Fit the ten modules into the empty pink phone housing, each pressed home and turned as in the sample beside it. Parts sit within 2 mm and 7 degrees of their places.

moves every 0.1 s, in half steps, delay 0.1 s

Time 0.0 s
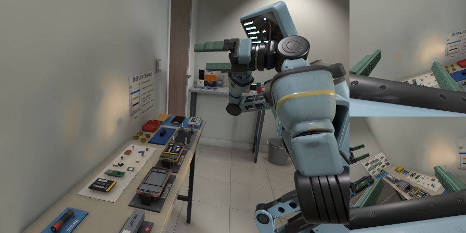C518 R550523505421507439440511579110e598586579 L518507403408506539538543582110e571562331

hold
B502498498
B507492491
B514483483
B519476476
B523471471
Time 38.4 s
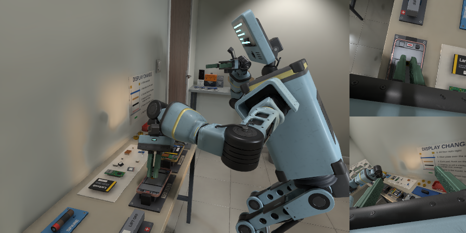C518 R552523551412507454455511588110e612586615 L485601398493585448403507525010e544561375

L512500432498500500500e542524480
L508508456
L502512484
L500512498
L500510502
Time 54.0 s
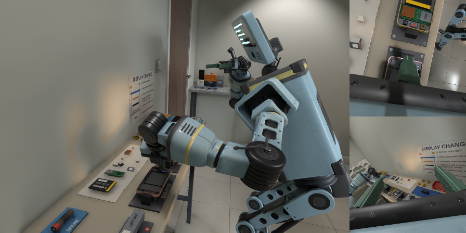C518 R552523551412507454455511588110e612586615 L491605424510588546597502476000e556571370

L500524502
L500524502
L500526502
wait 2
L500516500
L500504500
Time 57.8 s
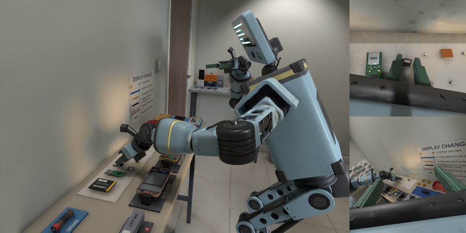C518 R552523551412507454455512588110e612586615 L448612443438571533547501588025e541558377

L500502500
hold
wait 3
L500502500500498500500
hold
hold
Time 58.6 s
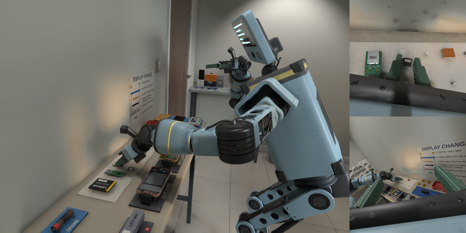C518 R552523551412507454455511588110e612586615 L448613443437571532547501588025e541558377

hold
L500500500502500500491
hold
L500500498500500500500
L500500498500500500497
L500500500
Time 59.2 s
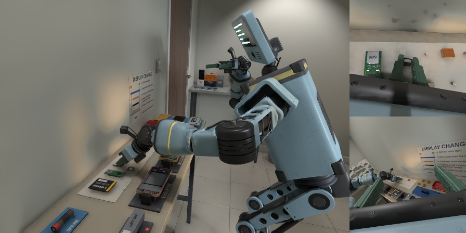C518 R552523551412507454455511588110e612586615 L448613442437571533547500588017e541558377

hold
L500494500
L500486500
L500470500498502500500
L502448500
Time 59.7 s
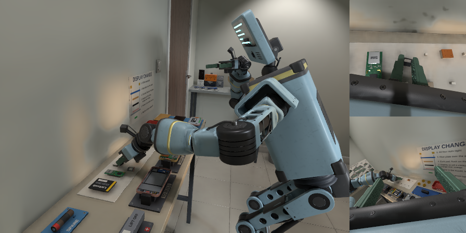C518 R552523551412507454455511588110e612586615 L448610442438571533547501588017e542558377

L510442496496510496500
L524456486492526490500
L538474480488542488500e518510488
L548490476486550486500
L552500474482554486500
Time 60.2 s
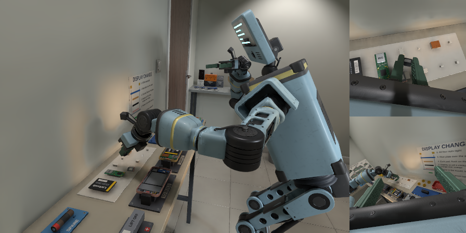C518 R552523551412507454455511588110e612586615 L456600438454579541569503572017e546561374

L552500474478556488500
L552502474476556490500
L552502472476554492500
L554502472476554494500
L556502472476556496500
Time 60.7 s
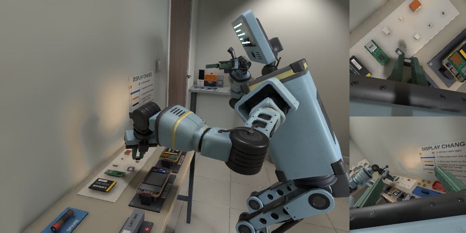C518 R552523551412507454455511588110e612586615 L470601431482590539596507528017e547562373

L556502472476556498500
L554502470476554502500
L548502472478548504500
L538502478482538504500
L524504486488526502500
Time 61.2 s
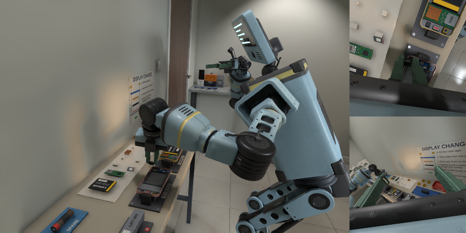C518 R552523551412507454455511588110e612586615 L484601424495597524598510481017e551565372

L510510494
L502514500e506496496
L500512500500500500500
L500508500
hold
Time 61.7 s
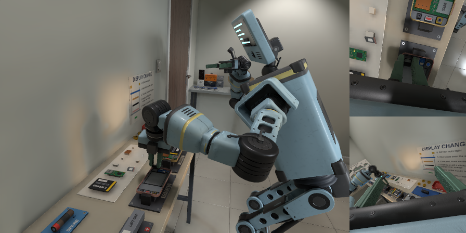C518 R552523551412507454455511588110e612586615 L485604423496597522596510475017e552565371

hold
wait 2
L500504502
L500508502
L502510500
L502508500
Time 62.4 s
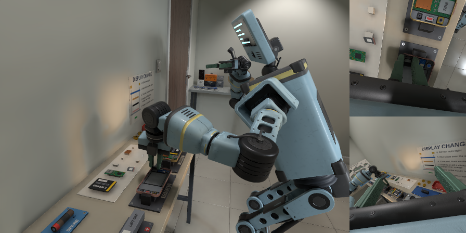C518 R552523551412507454455512588110e612586615 L485605423496597522596509475017e552566371

L500504500
hold
L498500500502498500503
hold
L500500500500500500500
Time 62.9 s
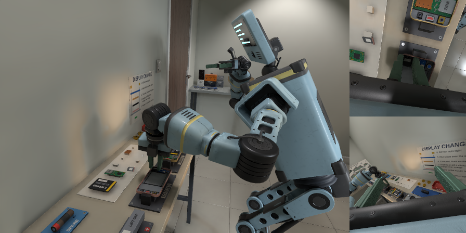C518 R552523551412507454455511588110e612586615 L485606423496597523597510476020e552566371

hold
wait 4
L500498500
L500496502498500496500
L502496506498500492500
L502498506498500488500
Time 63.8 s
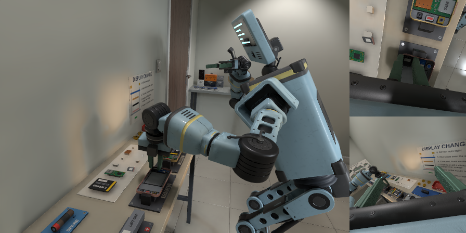C518 R552523551412507454455511588110e612586615 L485605423497597522597508476020e551565371

L502500504498500488500
hold
hold
hold
L500500500500500500480
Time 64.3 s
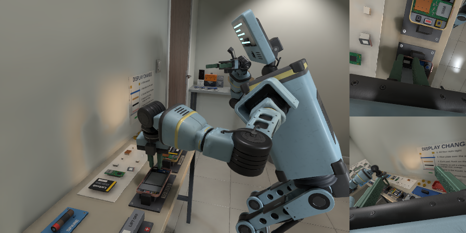C518 R552523551412507454455511588110e612586615 L485605424504598521597501476020e548562373

hold
hold
hold
L500502500
hold
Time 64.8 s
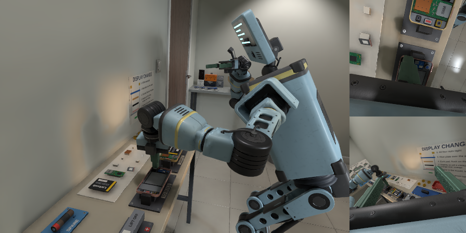C518 R552523551412507454455511588110e612586615 L485605424504598521597501476000e548562373

L500506500
L500512500
L500516500
L500520500
L500524500
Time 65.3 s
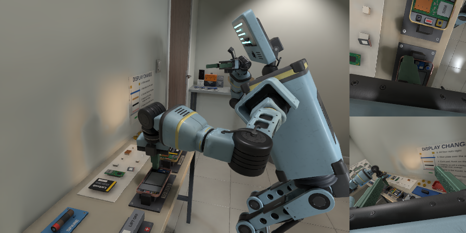C518 R552523551412507454455511588110e612586615 L485606424503598521597502476000e548563373

L500526500
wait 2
L500516500
L500504500
L498484500
L490468502502500500531
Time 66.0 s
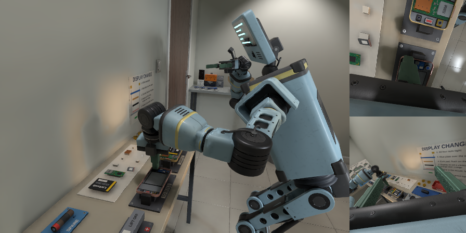C518 R552523551411507454455512588110e612586615 L485606424504598520597501476000e548563373

L464470504504500500500
L434486506508502498500
L406498508512500496500
L392500508512500496500
L396500508512500498500
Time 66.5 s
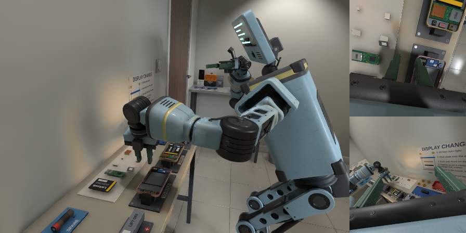C518 R552523551411507454455511588110e612585615 L469601426507596527597500475031e534549382

L406498508512500498500e432464576
L416502506510500498500e436488580
L430508504508500498500
L440510504506500500500
L458520504506500500500
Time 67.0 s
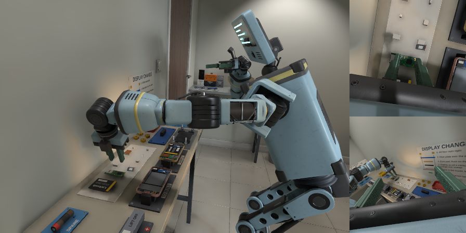C518 R552523551411507454455511588110e612585615 L447602427509593536597500475031e517545404

L478536504
L492540500
L498528498
L500514498
hold
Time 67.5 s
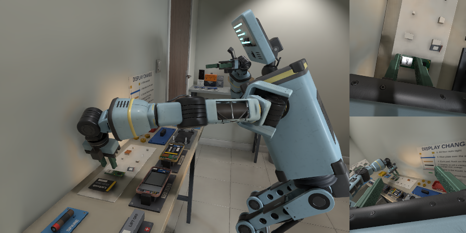C518 R552523551412507454455511588110e612586615 L442609428509592538597501475031e514550410

hold
hold
L500502500
hold
L502506502
L502510502
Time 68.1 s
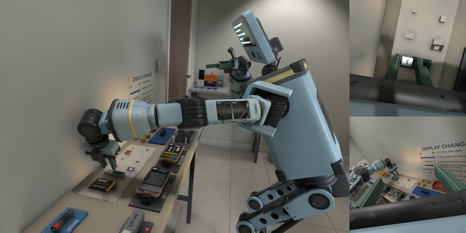C518 R552523551412507454455511588110e612586615 L442610428509592538597501475031e514550410

L502512500
L500510500
L500506500
L500504502
hold
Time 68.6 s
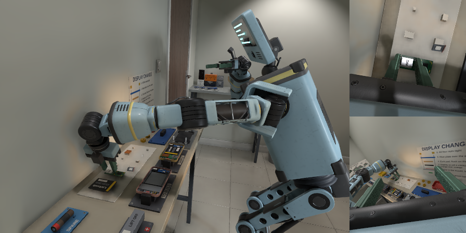C518 R552523551412507454455511588110e612586615 L442612428509592538597501475031e514551410

hold
hold
L500500500500498500490
hold
hold
hold
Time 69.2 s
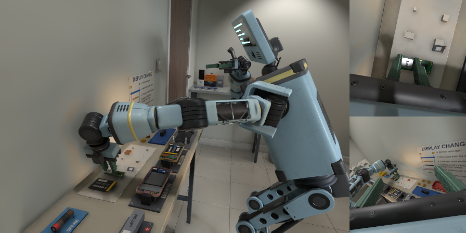C518 R552523551412507454455511588110e612586615 L442612429509592538597501476024e514551409

L500494500
L500484500500500500496
L502466498500498500500
L504448496500490500500
L510448492500476500500
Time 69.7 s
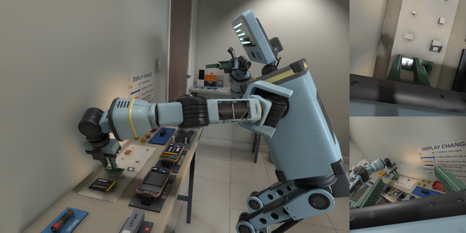C518 R552523551412507454455512588110e612586615 L443607428508592538597501477024e515549408

L520466484500460500500
L526486480500448502500
L526496480500442502500
L526500482500440500500
L528500480500440500500
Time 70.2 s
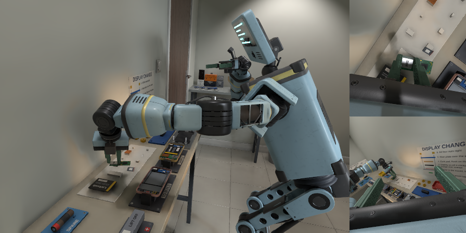C518 R552523551412507454455511588110e612586615 L449601423488592537597502526024e531547386

L528500478500440500500
L528500478500440500500
L526500478500440500500
L528500476500440500500e540540472
L528500476498440500500e538530478
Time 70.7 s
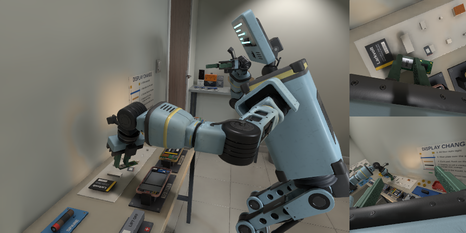C518 R552523551412507454455511588110e612586615 L456601418471592527572502569024e542557376

L530502474498438500500e534526482
L528500476500438500500
L530502474500440498500
L530500474500440498500
L530500474498440500500
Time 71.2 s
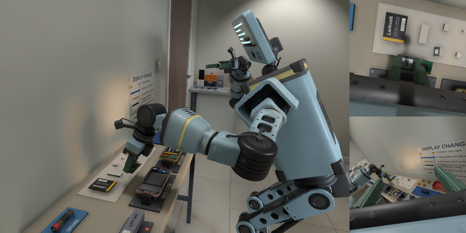C518 R552523551412507454455511588110e612586615 L464601411462592507524503597024e551565371

L530500476498440500500
L532500476500440500500
L532500474500440500500
L532500474498440498500
L532500476498440498500
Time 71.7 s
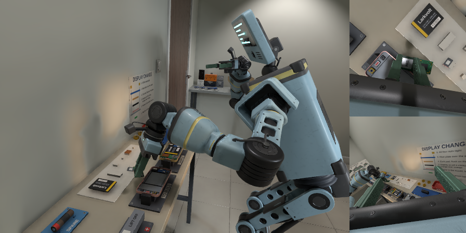C518 R552523551412507454455511588110e612586615 L472601404464592485468503595024e555568370

L534500476498440500500e498494500
L534500474500440500500e498492500
L534500474500440498500
L534500476500440498500
L534500478498440500500
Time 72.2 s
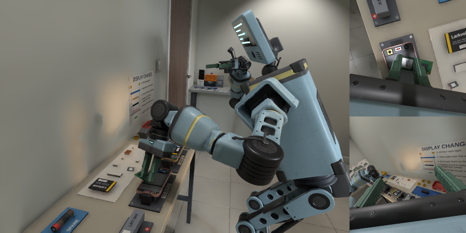C518 R552523551412507454455511588110e612586615 L482601396480592467419504559024e554567370

L532500480498444500500
L528500482500452498500
L520502488500466498500
L510506494500484500500
L504508498
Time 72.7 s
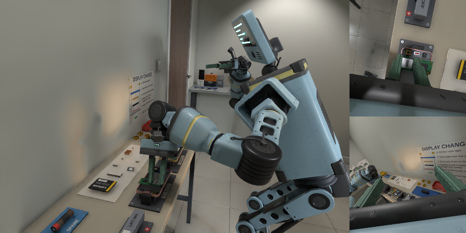C518 R552523551412507454455511588110e612586615 L488601392494592461403505526024e554567371

L500510500500500500500
L500508500
hold
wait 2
L500502500
L500504500500498500500
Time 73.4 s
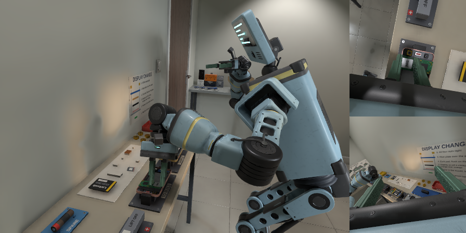C518 R552523551412507454455511588110e612586615 L489603392494592461403505525024e554567370

L500508500
L498512500
L498510500
L500506500
hold
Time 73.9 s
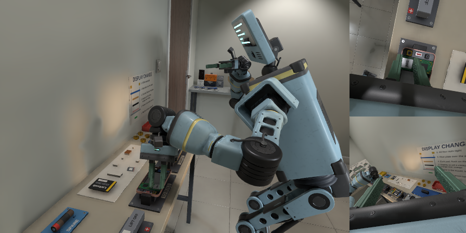C518 R552523551412507454455511588110e612586615 L488605392495592461403505524024e554568370

L500502500500500502510
L500500500500500502503
L500500500
hold
hold
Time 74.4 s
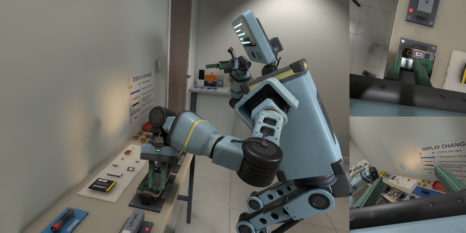C518 R552523551412507454455511588110e612586615 L489605392494592461403504524027e555568370

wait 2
L500498500
L500496500
L494496502
L488498502500500502500
L480500504500500504500
L476500504502500506500
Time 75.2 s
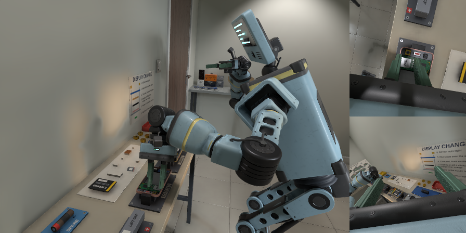C518 R552523551412507454455511588110e612586615 L487605393493592461403503524027e554567371

L480500504
L488500502
L494500502500500502500
hold
L500500500
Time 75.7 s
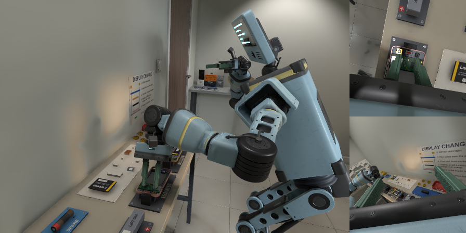C518 R552523551412507454455511588110e612586615 L483605393491592462403500524027e551566371

L500500500500500500473
hold
hold
hold
hold
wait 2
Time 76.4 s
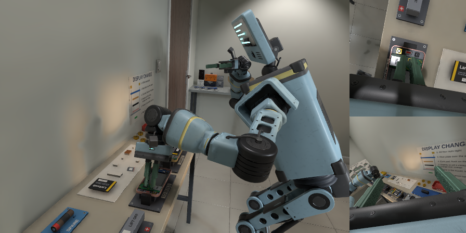C518 R552523551412507454455511588110e612586615 L483605393490592462403500524002e552566371

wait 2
L500502500
L500506500
L500512500
L500516498
L500518498
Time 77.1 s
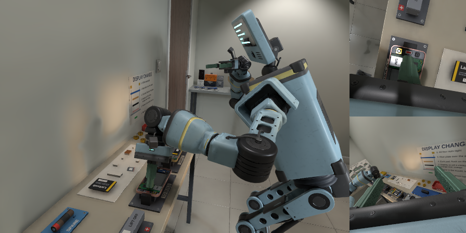C518 R552523551412507454455511588110e612586615 L483606393490592462403500524000e552566371

L500524496
L500526496
L500526496
hold
L498526496
hold
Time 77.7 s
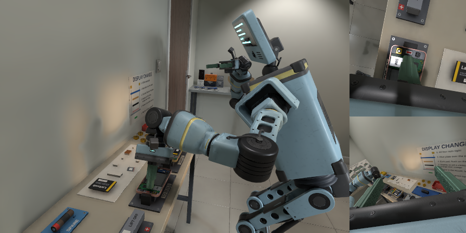C518 R553523551412507454455511588110e612586615 L483607393490592461403499524000e552566371

hold
L500516498
L500502498
L498482500
L496464508500500500529
L486468534498502502500
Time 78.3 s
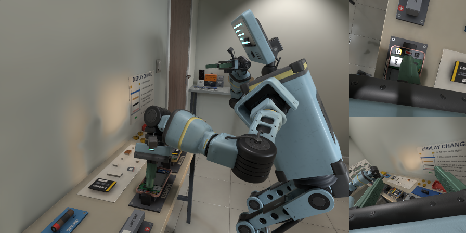C518 R552523551412507454455511588110e612586615 L483604393491592462403500524000e551566372

L472484562496502502500
L462496586494500502500
L456500600492500502500
L454500604492500502500e414424574
L454500604492500502500e418440586
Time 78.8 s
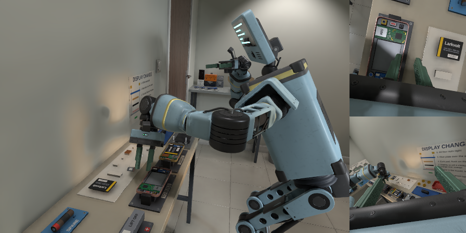C518 R552523551411507454455511589110e612586615 L473601417488589456403500525029e532548385

L454500604492500502500e424450596
L452498606494500504500
L454500604494500504500
L454500604492502502500
L454498604492502502500
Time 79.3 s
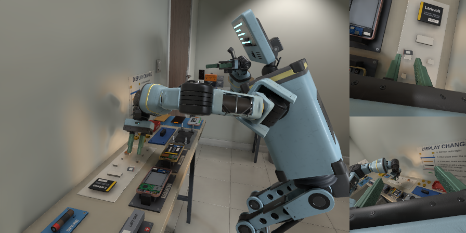C518 R552523551411507454455511589110e612585615 L461601442487586450403499524029e517538407

L454500604492500504500
L460506592494500504500e474510608
L468514574496502502500e480524590
L480530542e488526556
L492542516
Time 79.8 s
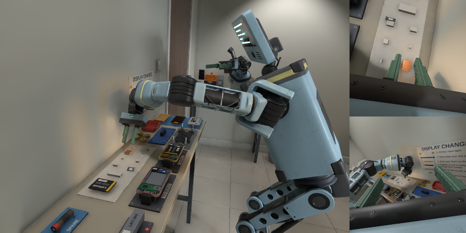C518 R552523551411507454455512588110e612586615 L451604467485582445403500525029e507540440

L498536500500500502500
L500524498
L500510500
hold
hold
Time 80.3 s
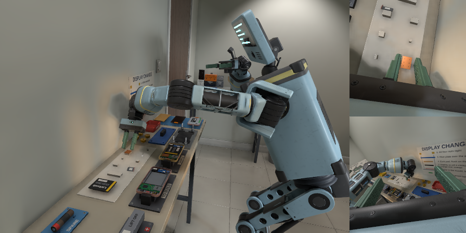C518 R552523551412507454455511588110e612586615 L451610467485582445403499525029e507542441

L500502500
L500506500
L500510500
L500512500
L500510500
L500506500
